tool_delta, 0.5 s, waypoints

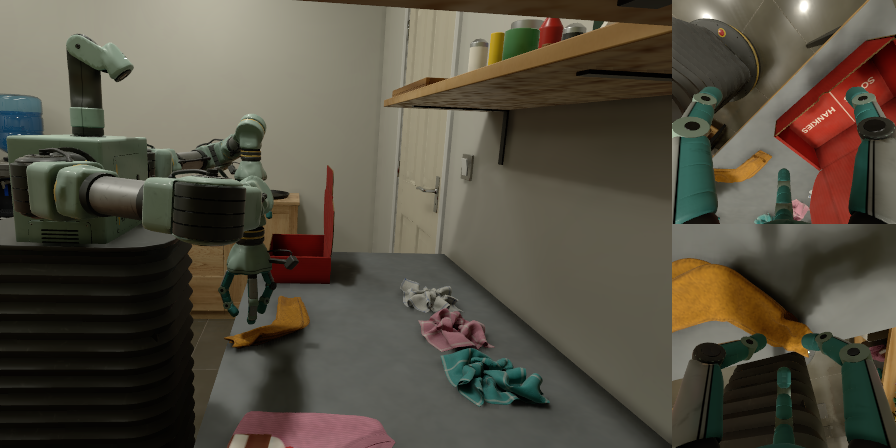R -166 376 898, 0 100 0, -66 0 -75, 46, tips 0 -31 146, 27 16 146, -27 16 147. L -247 244 1357, 0 100 0, 18 0 98, 142, tips 0 82 147, 71 -41 147, -71 -41 147. Base. Camera 443, 1 20 98, 100 -4 0

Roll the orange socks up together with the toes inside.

R503511551500500502499t500500500i500500500m500500500 L500500500 B500500500
